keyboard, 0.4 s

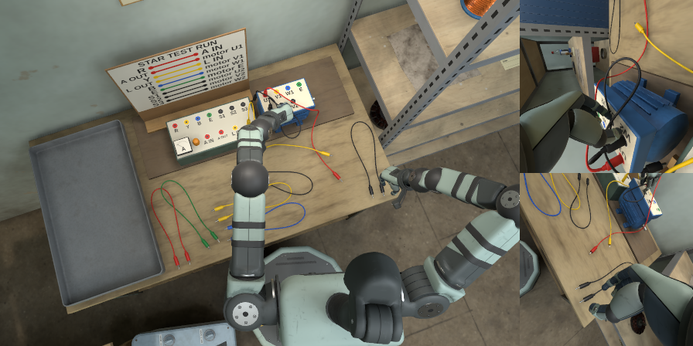R 412 1297 267, 17 94 -28, -54 33 78, 17, tips 13 19 104, 12 60 105, 6 36 62, -8 34 55. L 60 1284 531, -19 76 62, -97 -5 -24, 11, tips 13 -23 104, 12 -55 105, 6 -37 63, -8 -34 55. Base. Camera 2268, 0 97 24, 100 0 0

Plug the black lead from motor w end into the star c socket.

L> x10 thumb 0 -5 0 index 1 4 0
